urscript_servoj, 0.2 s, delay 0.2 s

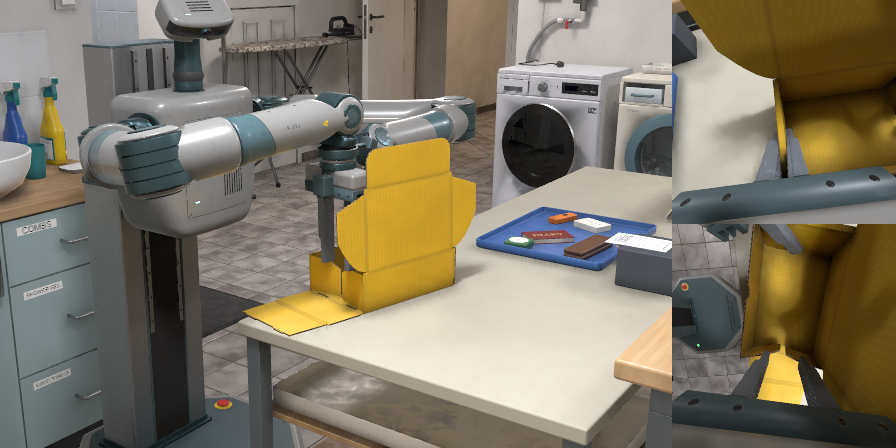R joints 100 35 -86 111 100 -95 1, 545 -134 82, 1 0 -100, 97 -24 1, 53. L joints 92 34 -91 130 -124 84 -96, 587 79 25, 56 -14 -82, -25 -97 0, 9. Torso joints 519. Base. Camera 1411 -1331 570, -57 78 -28, 81 59 0
servoj([1.7454, 0.6028, -1.5049, 1.9391, 1.7527, -1.6656, 0.0197]) # right
rq_move(150) # right
servoj([1.6006, 0.5932, -1.5953, 2.2660, -2.1643, 1.4727, -1.6827]) # left
rq_move(237) # left
set_torso([0.519])
set_base([0.000, 0.000, 0.0000])

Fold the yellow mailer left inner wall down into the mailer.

servoj([1.7940, 0.4931, -1.5163, 1.8435, 1.8002, -1.6322, 0.4341]) # right
rq_move(254) # right
servoj([1.5931, 0.5828, -1.6009, 2.2625, -2.1781, 1.4758, -1.6696]) # left
rq_move(254) # left
set_base([0.000, 0.000, -0.0011])
